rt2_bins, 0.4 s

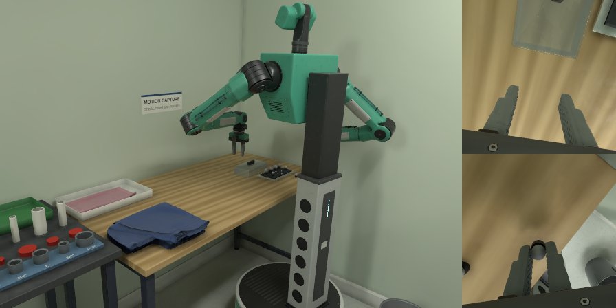R 186 -387 48, 8 -6 -100, -57 -82 0, 16. L 439 8 147, 0 0 -100, -97 -25 0, 47. Base. Camera -1026 1310 702, 73 -62 -27, -64 -77 3

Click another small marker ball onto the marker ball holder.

0 152 165 147 128 128 133 232 128 128 128 128 128 128 147 128 128 128
